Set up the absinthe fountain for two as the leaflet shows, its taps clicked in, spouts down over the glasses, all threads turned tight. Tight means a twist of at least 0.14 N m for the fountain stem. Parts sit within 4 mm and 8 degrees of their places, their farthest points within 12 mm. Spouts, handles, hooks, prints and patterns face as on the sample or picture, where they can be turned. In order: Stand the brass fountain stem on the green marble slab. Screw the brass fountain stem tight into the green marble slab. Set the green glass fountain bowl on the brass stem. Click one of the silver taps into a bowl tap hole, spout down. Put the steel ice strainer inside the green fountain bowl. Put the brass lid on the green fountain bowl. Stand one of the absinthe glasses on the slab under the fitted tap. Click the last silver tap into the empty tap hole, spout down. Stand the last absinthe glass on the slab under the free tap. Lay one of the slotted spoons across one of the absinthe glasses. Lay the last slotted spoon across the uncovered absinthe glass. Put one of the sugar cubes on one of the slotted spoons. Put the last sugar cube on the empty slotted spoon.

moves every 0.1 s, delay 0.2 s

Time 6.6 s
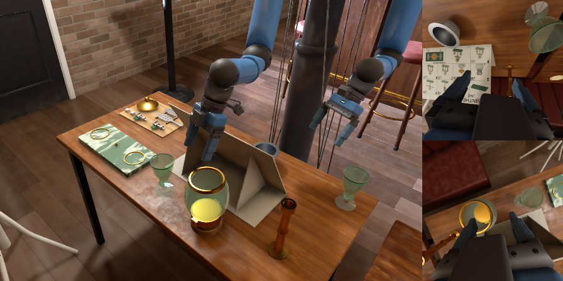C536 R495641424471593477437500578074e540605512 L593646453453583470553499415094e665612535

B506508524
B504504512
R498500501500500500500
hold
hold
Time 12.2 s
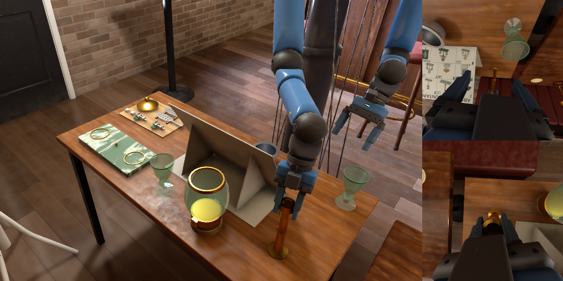C536 R550660389483593467411500546039e561600488 L608645448456583465561499420094e672612537

hold
R500494501 L503500505
R499487501 L507500510
R497477498498500500500 L513499517
R493469499497500500500 L516499522
R480466500495501501500 L514500520
R466469499493501502500 L509500513
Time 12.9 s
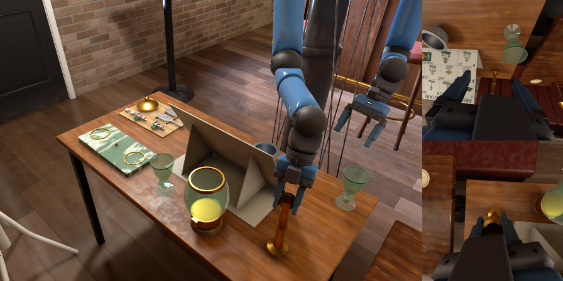C536 R549654388483592466411501546039e561601489 L612645454456583465561499420094e675612541

R456472499492501502500 L504500506
R452472500491501501500
R451474503492502501500 L500500500
R452475506492502501500
R452474508493502501500
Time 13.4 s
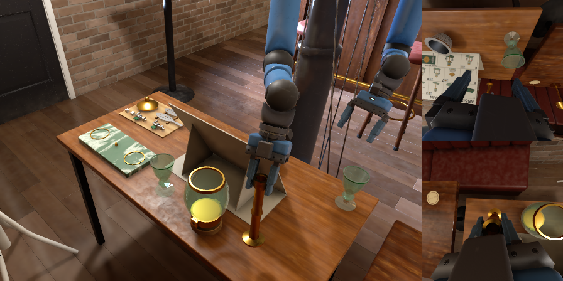C536 R528638389480587454412505548039e555602492 L615645458456583465561499420094e678610548

R452475510494502501500
R452476511494502501500
R452477512495502501500
R452478514497502501500
R452479517498502500500
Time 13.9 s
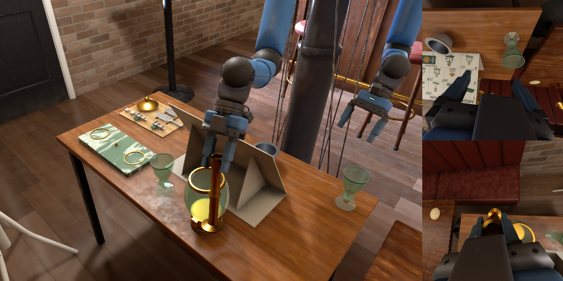C536 R501625394477580445414510550039e546603495 L615645458456583465561499420094e678610548

R453480520499502500500
R454480522501503500500
R456482526503503499500
R457483529503503499500
R460484533504503499500
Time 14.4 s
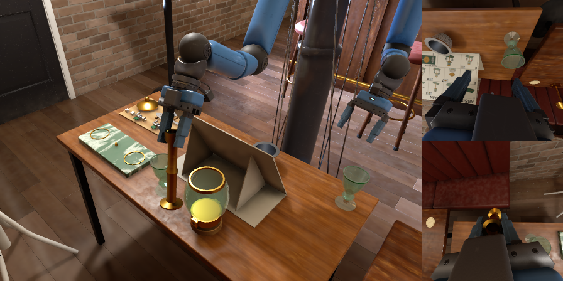C536 R474615404476580445416511553039e534599495 L615645458456583465561499420094e678610548

R466487536506503499500
R480491537506503499500
R497496536506503499500
R518502529507503499500
R534506522508503498500
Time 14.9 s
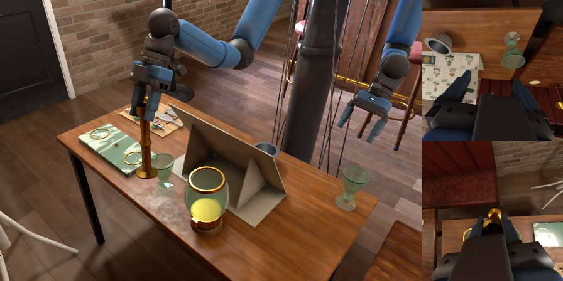C536 R457609423475586455419507559039e523596497 L615645458456583465561499420094e678610548

R540507514508503498500
R536505508507503499500
R522501507505502499500
R508497507503501499500
R501497504502500499500
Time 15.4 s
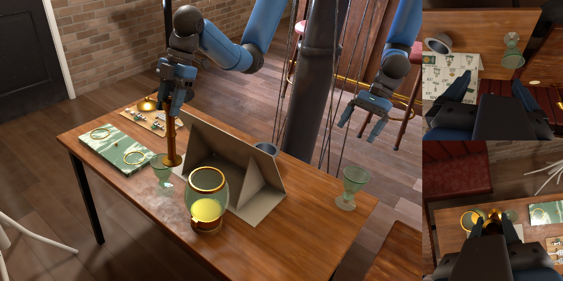C536 R473611432475592469423501564039e532601500 L615645458456583465561499420094e678610548

hold
hold
hold
hold
hold
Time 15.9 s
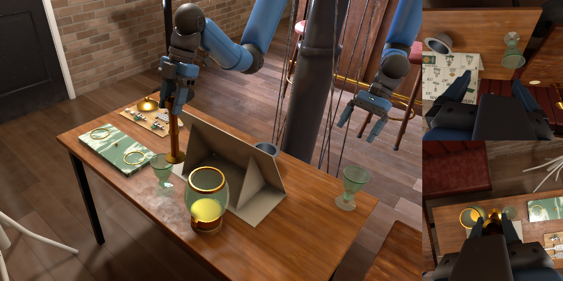C536 R474611434476593471423500564039e532601500 L615645458456583465561499420094e678610548

hold
R501499501
hold
R501498501
hold
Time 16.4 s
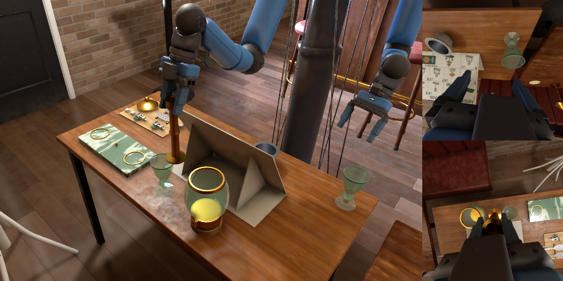C536 R474611434476593471423500564039e532601500 L615645458456583465561499420094e678610548

hold
B499498497
B495493490
B490486480
B485479470
B481473462
B477469456
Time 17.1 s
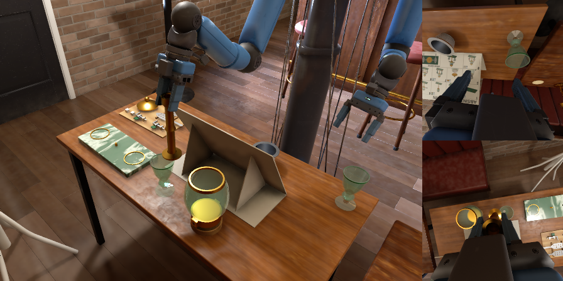C536 R469611439475593473425499566039e528601505 L610646460455583467558500419094e675610548

B475466452
B474466450
B475467451
B477469453
B480472459
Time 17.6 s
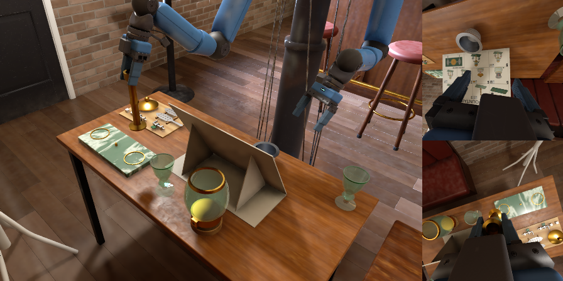C536 R434611481471593477437500578039e505601534 L577645477450583475543499410094e657610552

B483477466
B488484475
B493490485
B498495493
B501492491
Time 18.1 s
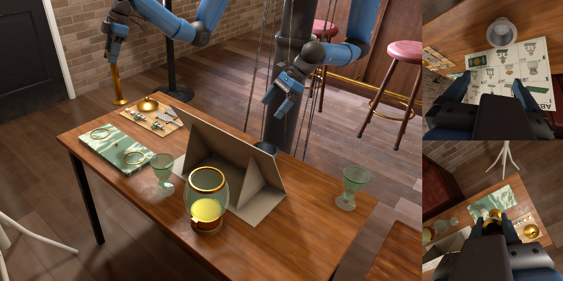C536 R412611520468593481449500586039e490601562 L553645495447583482530498405094e643610557

B502483480
B503470466
B503460455
B502453448
B502450444
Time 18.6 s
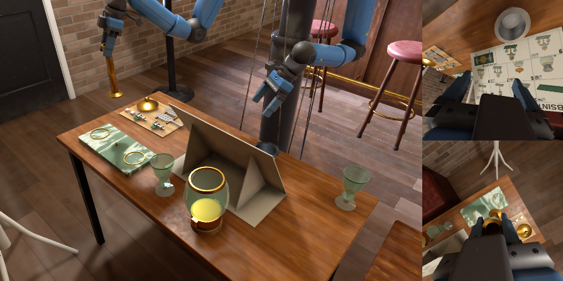C536 R404610532466593484455499589039e481601571 L542646498445582487523500403094e634610556

B502450443
L504499500 B502453446
B502459452
B502467461
B502476471
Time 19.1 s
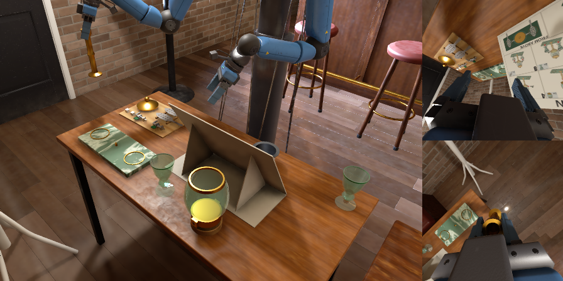C536 R369612584464593491475500597039e456601603 L498646521444583498502499400094e602610556

B501487484
hold
hold
hold
hold
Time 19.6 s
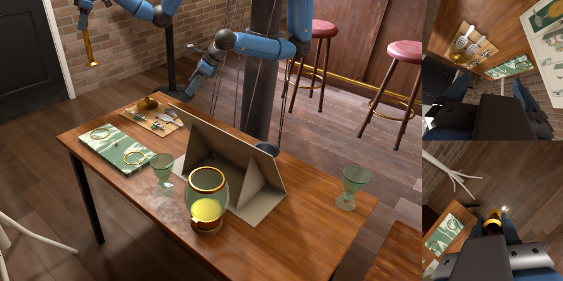C536 R359612608464593494484500599039e447601619 L481645534445583503493498400094e589610558

hold
hold
hold
hold
hold
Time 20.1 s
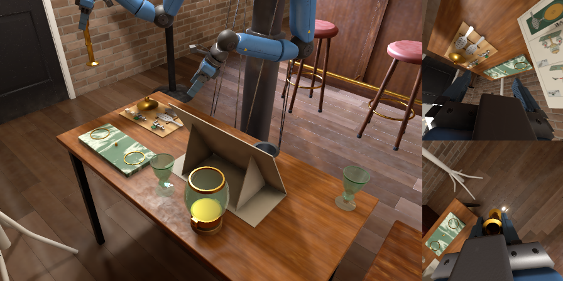C536 R360611606463593494484500599039e448601618 L483645532444583503493499400094e589610558

hold
R504500495500499500500
R505503490500497500500
R509507480500495500500
R513509470500493500500
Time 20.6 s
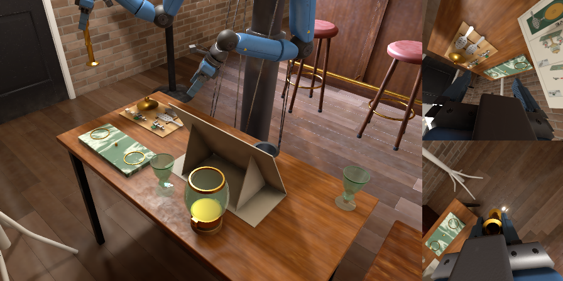C536 R361611605463593494483500599039e448601618 L483645532444583503493499400094e589610558

R518511461500491500500
R522512454500490500500
R523512452500490500500
R522512453499489500500
R522513453499489500500
